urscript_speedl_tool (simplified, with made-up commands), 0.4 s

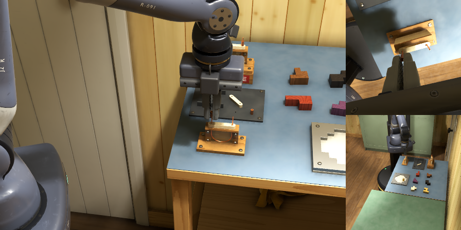R 50 625 734, 0 100 0, 98 0 -17, 5. Camera 716, -3 65 76, 100 4 0

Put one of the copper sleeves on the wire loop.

speedl(in_tool([0.001, 0.000, 0.021, 0.00, 0.00, 0.00]), a=5)
rq_move(255)
